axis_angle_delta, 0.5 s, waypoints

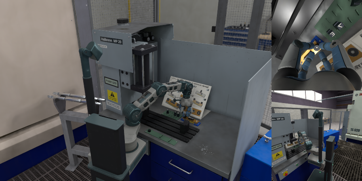R 660 -236 51, 0 0 -100, 95 -32 0, 28, tips 0 -23 157, 23 0 157, 0 23 158, -23 0 158. Base. Camera -967 -645 1034, 80 43 -42, 46 -89 -4

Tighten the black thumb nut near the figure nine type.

position: 0.0 0.0 0.1; rotation: 0.00 0.00 1.00 64.5; gripper: 2.8; thumb: 0.0 0.0 0.0; index: 0.0 0.0 0.0; middle: 0.0 0.0 0.0; ring: 0.0 0.0 0.0
base: 0.0 0.0 0.0
